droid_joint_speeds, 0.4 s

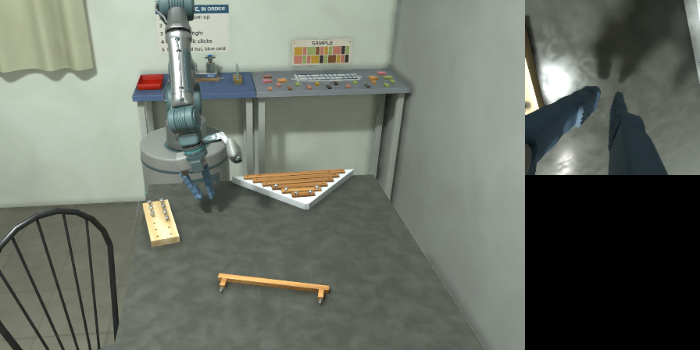R joints 20 20 123 22 38 -12, 465 -98 826, 10 21 -97, 42 88 23, 19. Torso joints 51. Base. Camera 1700 -596 1584, -77 43 -46, 48 88 0

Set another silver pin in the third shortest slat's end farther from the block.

[0.44, 0.23, -0.33, -0.02, 0.21, -0.39, 0.79, 0.000, 0.000, 0.000, 0.000]
